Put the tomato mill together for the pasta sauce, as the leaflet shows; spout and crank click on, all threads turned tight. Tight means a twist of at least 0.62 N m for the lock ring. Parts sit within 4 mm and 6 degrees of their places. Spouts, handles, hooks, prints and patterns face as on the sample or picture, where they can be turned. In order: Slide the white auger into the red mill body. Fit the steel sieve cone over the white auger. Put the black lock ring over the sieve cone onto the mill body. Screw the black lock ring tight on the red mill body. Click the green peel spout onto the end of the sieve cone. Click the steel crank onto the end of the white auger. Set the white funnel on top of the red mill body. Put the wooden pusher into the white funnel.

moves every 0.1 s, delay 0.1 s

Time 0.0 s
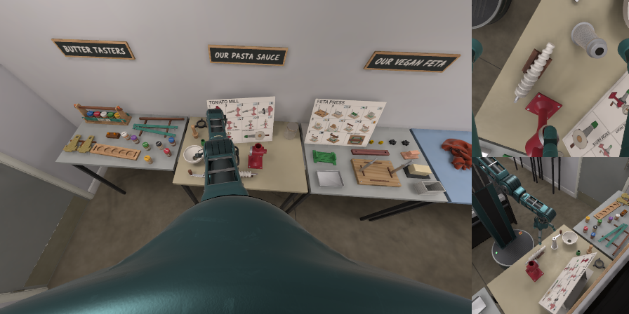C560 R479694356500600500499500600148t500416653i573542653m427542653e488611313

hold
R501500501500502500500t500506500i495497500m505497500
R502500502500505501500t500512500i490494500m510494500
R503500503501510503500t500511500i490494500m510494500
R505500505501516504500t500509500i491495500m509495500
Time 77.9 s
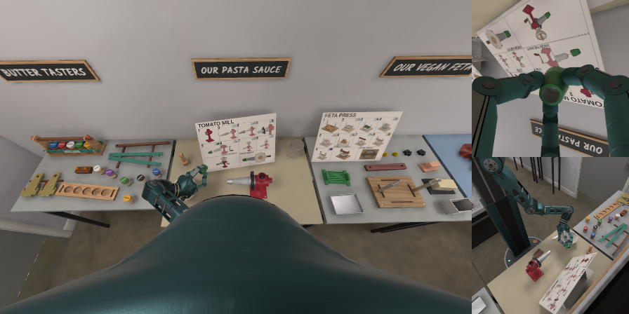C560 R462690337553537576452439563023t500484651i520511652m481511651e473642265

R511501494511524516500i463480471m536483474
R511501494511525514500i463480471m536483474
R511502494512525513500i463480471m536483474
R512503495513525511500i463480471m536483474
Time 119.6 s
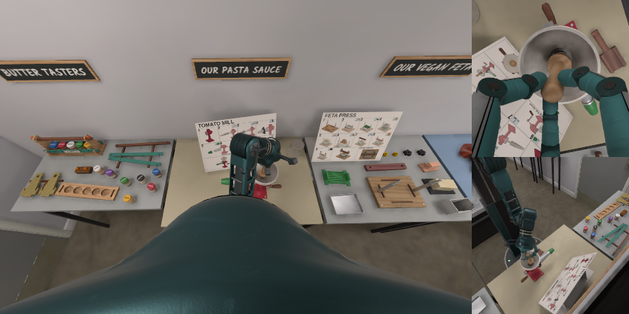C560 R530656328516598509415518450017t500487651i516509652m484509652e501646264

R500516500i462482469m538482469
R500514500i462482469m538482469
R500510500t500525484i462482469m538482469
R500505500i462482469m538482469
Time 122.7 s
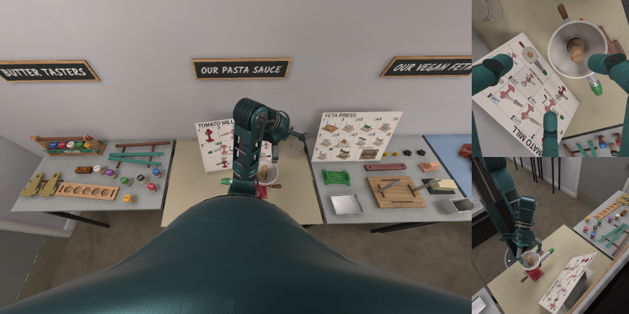C560 R532632335516598509415518450090t500447652i546527652m454527653e504635288

hold
hold
hold
hold
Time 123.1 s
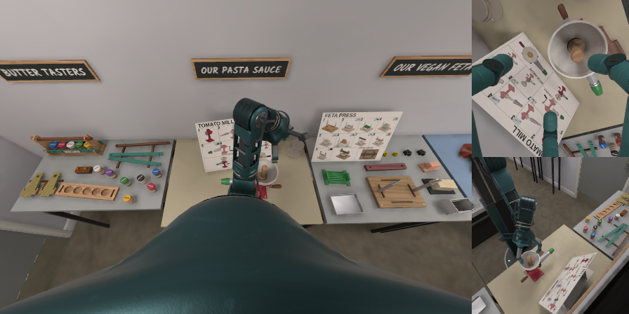C560 R532632335516598509415518450090t500447652i546527652m454527653e504635288

done
